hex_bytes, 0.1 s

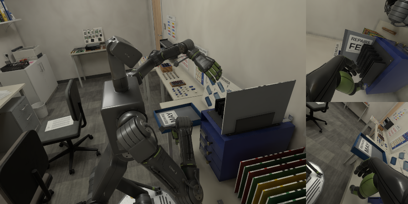R 59 721 778, 0 100 1, -15 -1 99, 32, tips 15 23 124, 21 70 126, 4 71 125, -13 71 122, -27 73 109. L 273 397 858, 58 81 -2, -17 15 98, 23, tips 15 -29 124, 21 -66 125, 4 -67 125, -13 -67 121, -28 -69 109. Base. Camera 834, -5 50 86, 99 10 0

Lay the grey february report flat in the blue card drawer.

800800800800800800AA68008008008008008008008008008008008008008008007876F27DE8198067ECC6A8008338088007EF80780080080080080C800800800800800800800
